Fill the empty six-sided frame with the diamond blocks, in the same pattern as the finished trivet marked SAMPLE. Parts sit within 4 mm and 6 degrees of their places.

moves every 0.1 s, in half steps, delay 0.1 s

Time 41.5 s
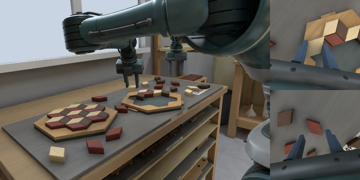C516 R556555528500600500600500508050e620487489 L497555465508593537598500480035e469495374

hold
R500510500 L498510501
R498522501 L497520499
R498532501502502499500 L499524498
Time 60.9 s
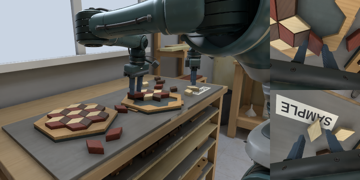C516 R574562498500600500483500401050e647488487 L500560455492599507434500425035e473492384

R500520500 L501512502
R500512500 L500510500
hold
hold
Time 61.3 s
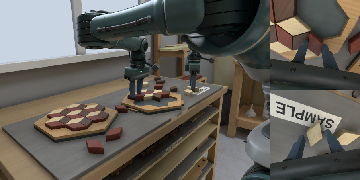C516 R574567498500600500483500402050e646490487 L500563455492599507434500425035e474494384

hold
hold
R500500500500500500460 L500500500500500500510
R500500500500500500460 L500500500500500500506
R500500500500500500460
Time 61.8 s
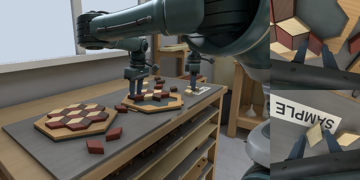C516 R574567498499600500483500402038e646490487 L500563455492599507434500425041e474494384

R500500500500500500462
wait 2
R500498500
R500488500 L500492500
R498474501e503480501 L499482498
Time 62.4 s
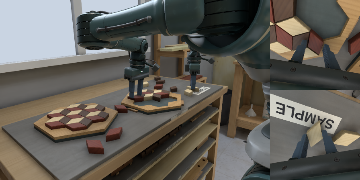C516 R574567498500600500483500402034e646490487 L500563455492599507434500425041e474494384

R495462496500492500500e496476502 L494474494499494498500
R490454490500482500500e498484501 L491470487499486498510
R481454481500474500500e490486503 L484470474498476496500
R473458474500466500500 L476474459495468496500
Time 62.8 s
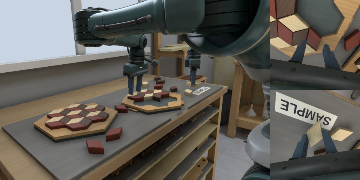C516 R572558497499600500491500400034e646485488 L499557453493600506439500420047e472491381

R464470467499462498500 L468480449497466495500
R462480462499462498500 L464488444497468495500e474488446
R459490461500462500500 L464498444497468495500
R459498461501462502500 L467504447497466495500
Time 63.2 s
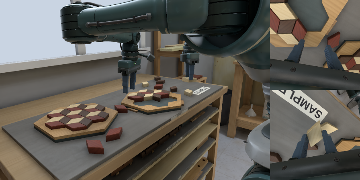C516 R565552490500600500516500401034e640483489 L493554443495600503458500409051e467489373

R461502460500462500500 L471508454497468495500
R459500461500462500500 L478508467497472495500
R460500462500462500500 L486510478498480496500
R460502462500462500500 L493508488499488498500
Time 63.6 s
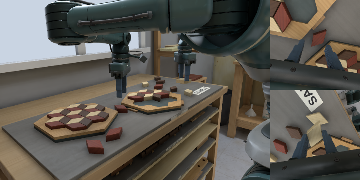C516 R556552481500600501544501410034e631483489 L487555433499600500481500402051e464490362

R461500460498462501500 L497504495
R461500460498462501500 L499502498500498500500
R459500461500462500500
R459500461500464500500
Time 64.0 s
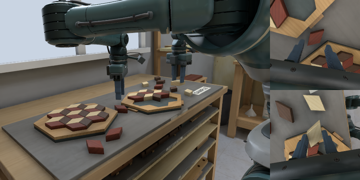C516 R548552472500600500568500427034e621484489 L486556431500600500487500401051e463490361

R459502461500462500500e451498492
R460504462500462500500e451498490
R461504464500462500500e453500489
R463506465498464501500e458502488
